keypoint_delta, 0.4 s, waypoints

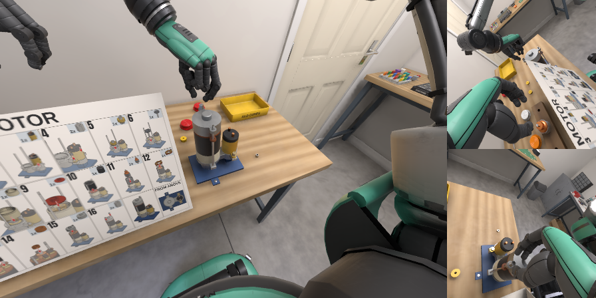R -46 182 341, 1 100 -1, 97 -1 -23, 18, tips 15 31 124, 24 63 125, 6 63 125, -10 41 66, -21 39 60. L -320 96 255, -1 100 0, -92 0 -40, 36, tips 15 -21 124, 24 -73 125, 6 -72 125, -10 -40 66, -22 -39 59. Base. Camera 422, 4 74 67, 100 -5 0

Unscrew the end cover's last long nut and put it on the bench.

R501525500503500499493500499i500501500m500499500r500501499l500500500 L502500500495499497503499501t500501500i500500500m500500500r500500500l500500501 B500500500
